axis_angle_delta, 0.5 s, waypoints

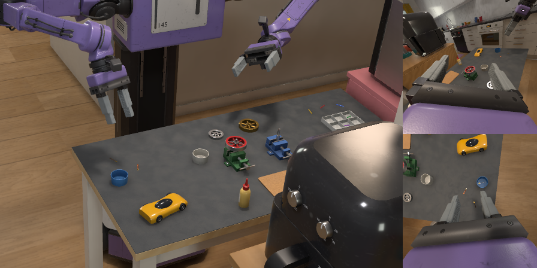R 520 -360 153, 49 13 -86, 26 -97 0, 48. L 489 55 200, 63 -78 -7, -72 -54 -43, 94. Camera 1895 -910 1092, -72 42 -55, 46 88 7

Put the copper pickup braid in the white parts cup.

right position: 3.7 2.5 -5.2; rotation: -0.05 0.20 -0.98 22.7; gripper: 2.5
left position: 0.0 0.0 0.0
